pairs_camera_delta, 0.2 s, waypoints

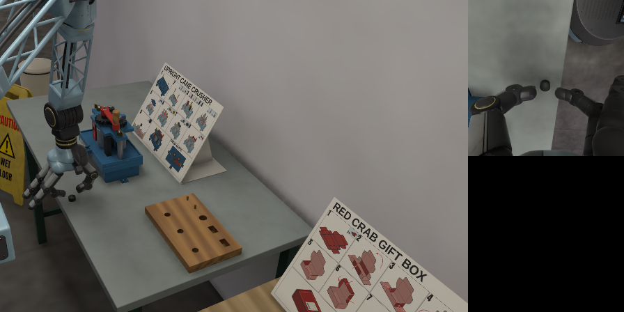R -507 115 1537, -10 85 52, -83 21 -51, 32, tips 0 -29 158, 30 124 158, 0 26 160, -30 124 158. Base. Camera 973, 10 -85 -52

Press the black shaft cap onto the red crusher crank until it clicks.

position x=-1 y=+0 z=+1 grip=-1 thumb thumb_x=+0 thumb_y=+0 thumb_z=+0 index index_x=+0 index_y=+2 index_z=-1 middle middle_x=+0 middle_y=+0 middle_z=+0 ring ring_x=+0 ring_y=+2 ring_z=-1 | base forward=+0 left=+0 turn_left=+0.0
